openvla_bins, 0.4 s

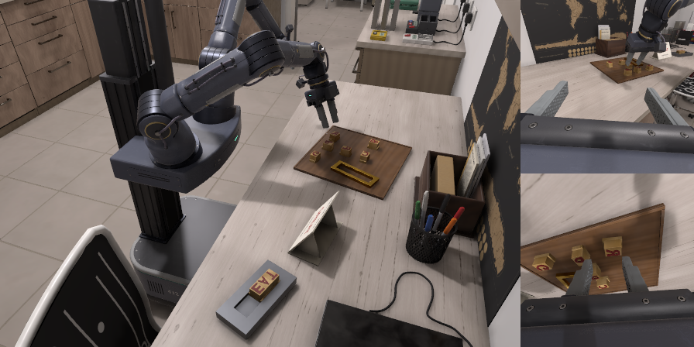R 230 -171 1268, 33 91 27, 72 -42 56, 42. L 177 -438 1518, 44 59 -67, -90 31 -32, 110. Base. Camera 1450, -1 -80 -60

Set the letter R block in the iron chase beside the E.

132 126 133 126 126 125 97 128 128 128 128 128 128 255 128 128 128
